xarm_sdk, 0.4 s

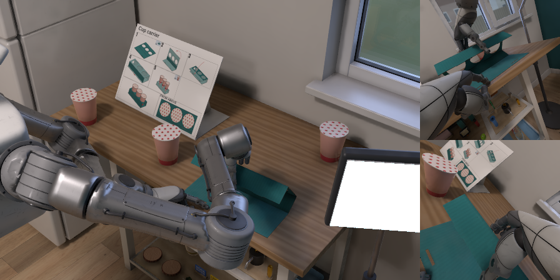R 642 -251 86, 1 0 -100, 83 56 1, 103, tips 9 -10 133, 26 105 137, 6 112 135, -12 113 131. L 475 -208 -19, 25 -24 -94, -94 16 -30, 0, tips 27 -85 102, 32 -124 129, 5 -43 70, -11 -41 63. Base. Camera -255 -1077 1108, 56 58 -59, 72 -70 0
right.set_servo_cartesian([642.1, -250.8, 86.3, 179.3, 0.3, 124.3])
right.set_gripper_position(843)
right.move_thumb(8.7, -10.4, 132.9)
right.move_index(25.6, 104.9, 136.7)
right.move_middle(6.3, 112.5, 135.1)
right.move_ring(-11.5, 113.1, 130.9)
left.set_servo_cartesian([474.9, -208.5, -19.3, -162.3, -10.8, -103.3])
left.set_gripper_position(0)
left.move_thumb(27.1, -84.8, 101.9)
left.move_index(32.3, -124.1, 129.1)
left.move_middle(5.4, -43.3, 69.5)
left.move_ring(-10.6, -41.0, 63.3)
base.move(0.0, 0.0, 0.0)

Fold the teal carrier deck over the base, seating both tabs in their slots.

right.set_servo_cartesian([628.8, -252.5, 85.5, 179.9, 0.0, 124.5])
right.set_gripper_position(845)
right.move_thumb(8.8, -10.6, 133.0)
right.move_index(25.7, 106.8, 136.3)
right.move_middle(6.9, 112.3, 135.2)
right.move_ring(-11.5, 113.2, 130.9)
left.set_servo_cartesian([475.8, -206.6, -27.8, -165.0, -10.2, -102.4])
left.move_thumb(26.9, -85.1, 101.8)
left.move_index(26.2, -101.8, 135.1)
left.move_middle(5.6, -43.2, 69.0)
left.move_ring(-10.6, -41.0, 63.2)
base.move(-0.1, 0.0, 0.0)
